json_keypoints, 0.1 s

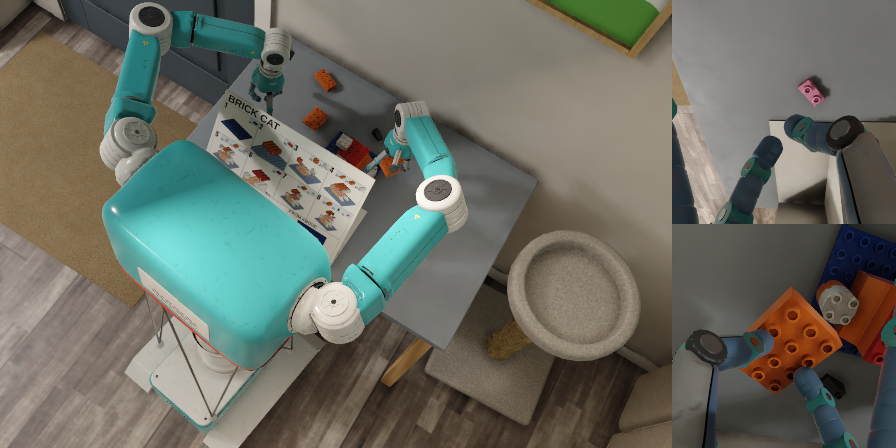R 555 -108 115, 0 0 -100, 42 91 0, 23, tips 0 -18 123, 87 0 116, 0 18 123, -85 0 117. L 466 267 114, -10 8 -99, 75 -65 -13, 7, tips 0 10 123, 93 0 111, 0 -11 124, -96 0 109. Base. Camera -337 -390 1732, 37 16 -92, 62 -78 11
{"right": {"points": [555.0, -107.5, 235.1, 545.5, -127.3, 115.2, 563.8, -88.2, 115.1], "thumb": [0.0, -18.3, 123.2], "index": [87.5, 0.0, 115.8], "middle": [0.0, 18.3, 123.2], "ring": [-84.6, 0.0, 117.4]}, "left": {"points": [478.3, 256.9, 233.3, 476.0, 257.7, 112.6, 455.9, 275.3, 116.1], "thumb": [0.0, 9.6, 123.1], "index": [93.5, 0.0, 111.0], "middle": [0.0, -10.7, 123.5], "ring": [-95.9, 0.0, 108.5]}, "base": [0.0, 0.0, 0.000]}

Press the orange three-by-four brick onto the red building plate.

{"right": {"points": [542.6, -60.6, 250.5, 539.8, -75.0, 130.6, 545.9, -47.5, 130.5], "thumb": [0.0, -13.3, 121.2], "index": [89.4, 0.0, 114.8], "middle": [0.0, 11.3, 120.3], "ring": [-84.7, 0.0, 116.8]}, "left": {"points": [476.9, 253.9, 222.4, 467.4, 256.5, 102.4, 448.7, 262.9, 105.6], "thumb": [0.0, 3.3, 119.1], "index": [94.8, 0.0, 109.2], "middle": [0.0, 0.9, 116.8], "ring": [-94.5, 0.0, 109.9]}}
